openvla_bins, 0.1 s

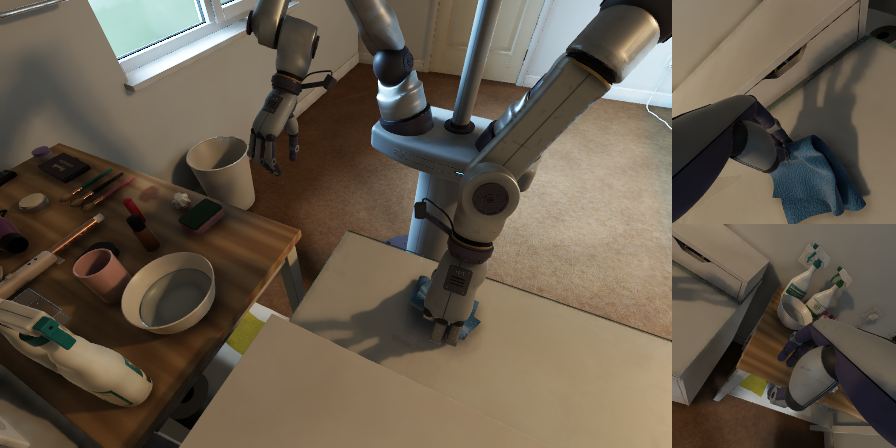R -120 -142 753, 5 69 72, -58 61 -54, 44, tips 17 21 137, 25 82 138, 5 81 138, -15 82 133. L 184 160 603, 14 53 84, 41 -80 43, 1, tips 12 -48 134, 23 -59 139, 5 -73 138, -14 -79 134. Camera 1358, -5 -69 -73

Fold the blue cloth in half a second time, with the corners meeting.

128 128 128 128 128 128 107 128 128 128 128 128 128 128 128 128 128 128 128 130 120 124 124 124 127 0 128 128 128 128 128 128 128 128 128 128 128 128
